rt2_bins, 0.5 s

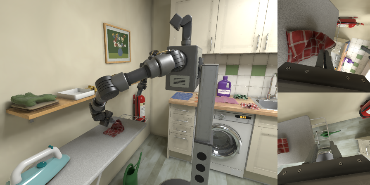R 499 -164 1101, 34 4 -94, 3 -100 -4, 40. L 529 219 969, 1 -80 -59, -10 -59 80, 4. Base. Camera -136 1072 1451, 44 -87 -23, -89 -45 -1

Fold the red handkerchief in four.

0 128 128 128 128 128 128 163 129 152 107 123 128 128 241 128 128 128
